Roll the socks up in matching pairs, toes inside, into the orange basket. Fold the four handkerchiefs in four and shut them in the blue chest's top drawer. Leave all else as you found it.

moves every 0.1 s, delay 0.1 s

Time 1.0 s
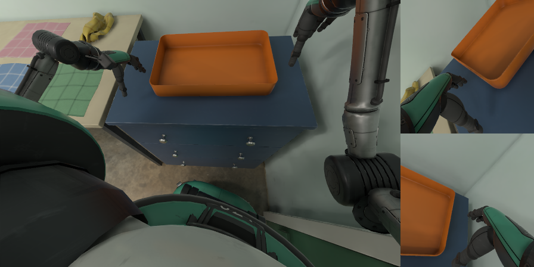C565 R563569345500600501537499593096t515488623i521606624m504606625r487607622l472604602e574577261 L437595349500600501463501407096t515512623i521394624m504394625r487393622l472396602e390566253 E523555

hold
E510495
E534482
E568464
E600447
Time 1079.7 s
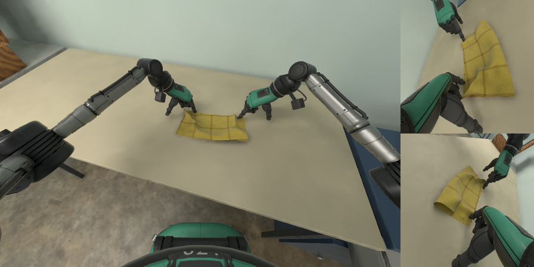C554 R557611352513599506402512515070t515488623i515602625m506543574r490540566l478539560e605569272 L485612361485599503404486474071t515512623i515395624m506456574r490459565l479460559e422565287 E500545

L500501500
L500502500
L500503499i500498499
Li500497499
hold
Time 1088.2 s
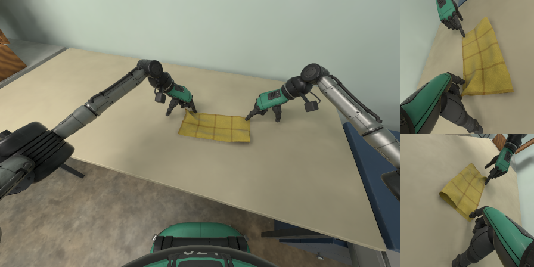C554 R567612351512599505402512515072t515488623i515607623m506543574r490540566l478539560e609568269 L485613361485599504404487474072t515512623i515392623m506456574r490459565l479460559e422565287 E500545

Ri500499501
hold
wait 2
Ri500499500
hold
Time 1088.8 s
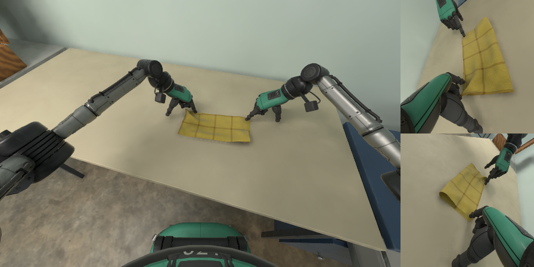C554 R567612351512599505402512515072t515488623i515606624m506543574r490540566l478539560e609568269 L485613361485599504404487474072t515512623i515392623m506456574r490459565l479460559e422565287 E500545

hold
R500493500 L500495500i500496498
R500486500 L500488500
R500483500 L500483500i500497499
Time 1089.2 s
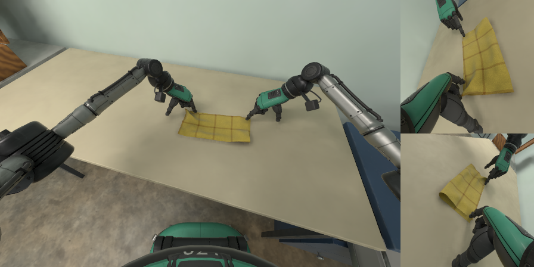C554 R567612351513599505402512515071t515488623i515605623m506543574r490540566l478539560e609568269 L485612361485599503404487474072t515512623i515392623m506456574r490459565l479460559e422565287 E500545

R499484499 L500483499500501500500i500501500
R491489497500500501500 L503488495499505499500i500502501
R483495494500500502500 L506495491499510498500
R478499491500500503500 L508498489499513497500
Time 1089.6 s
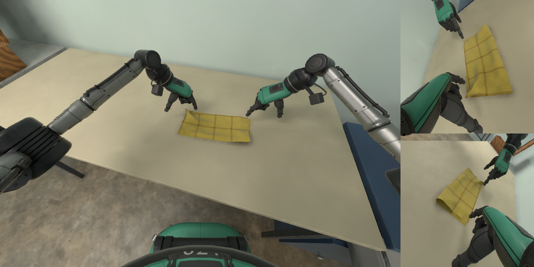C554 R564605350512599505402511515071t515488623i515605623m506543574r490540566l478539560e609566270 L486606359486599504403487479072t515512623i515393623m506456574r490459565l479460559e422563288 E500545

R478498491500500503500 L508498488499514496500
R478498491500500503500 L508498488499514496500
R478499491 L508498488499514497500
R478499491500500502500 L508498489499514497500
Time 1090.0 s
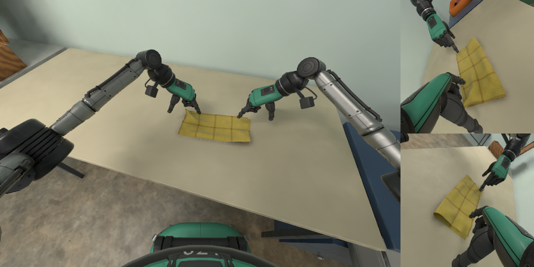C554 R555605346508600505401507515071t515488623i515605623m506543574r490540566l478539560e609568269 L490605355492600505400492499071t515512623i515394624m506456574r490459565l479460559e422564287 E500545

R479499492499500503500 L508499490499513497500
R487503495 L505503493
R495507498 L502508497
R500509499 L500510499500501500500
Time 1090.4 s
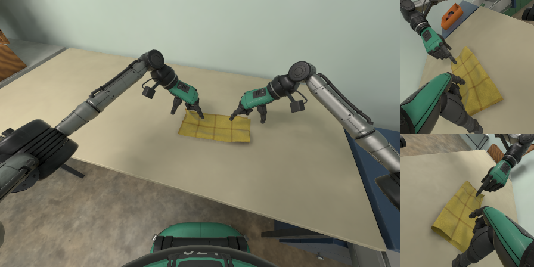C554 R548605343505600504401505515071t515488623i515605623m506543574r490540566l478539560e607570268 L493606351496600505401495513071t515512623i515394624m506456574r490459565l479460559e424565288 E500545

R500508500 L499510500
R500505500 L499506500
R500502500 L500502500
hold
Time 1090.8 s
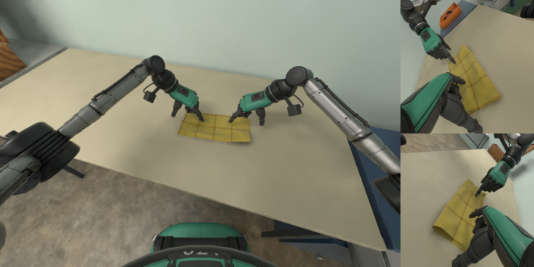C554 R548608343505600504401504515071t515488623i515605623m506543574r490540566l478539560e607571268 L492609351496600505401495514071t515512623i515394624m506456574r490459565l479460559e424566287 E500545

hold
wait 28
R500502499 L500502500
R500505499 L500505500
R501507500501500500500 L500506500
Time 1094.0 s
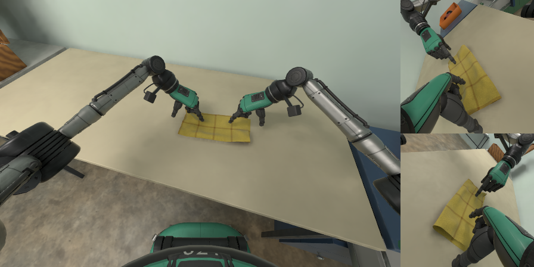C554 R548609343505600504401504515071t515488623i515605623m506543574r490540566l478539560e607571267 L492610351496600505401495514071t515512623i515394624m506456574r490459565l479460559e425566287 E500545

R501506500 L500505500500499499500
R501506500 L500505499
R500505499 L500505499
R500503499 L500504500501500500500
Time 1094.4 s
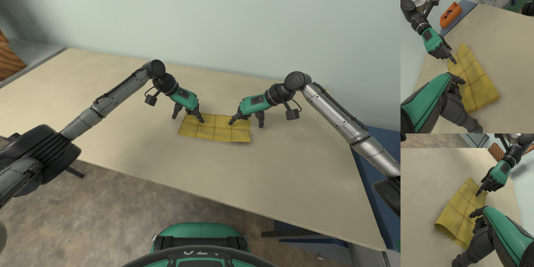C554 R548611343505600505401504515071t515488623i515605623m506543574r490540566l478539560e607572267 L492612351497600505401496513071t515512623i515394624m506456574r490459565l479460559e425567286 E500545

R500501500
R500500500
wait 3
L500499499
hold
hold
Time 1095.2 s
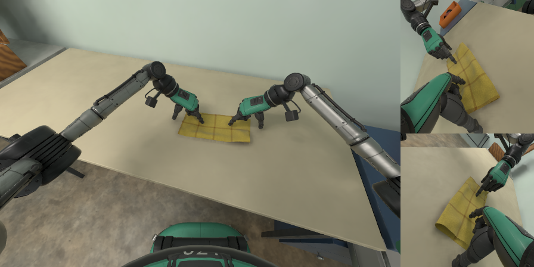C554 R548612343505600505401504515071t515488623i515605623m506543574r490540566l478539560e607573266 L493613351496600506401496513071t515512623i515394624m506456574r490459565l479460559e425568286 E500545

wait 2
R500501500 L500501500
R500502500 L500502500
R500502500 L500503500
R500502500 L500502500
L499502499
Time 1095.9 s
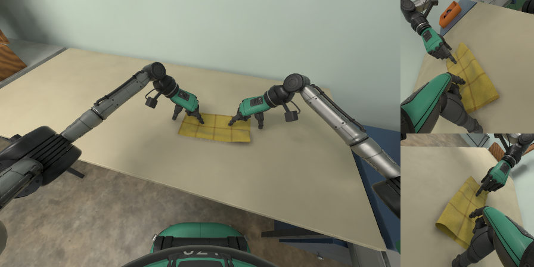C554 R548613343505600505401504515071t515488623i515605623m506543574r490540566l478539560e607573266 L493614351497600506401496513071t515512623i515394624m506456574r490459565l479460559e425568286 E500545

R500501500 L499503500
R500502500
hold
Ri500501500 Li500501501
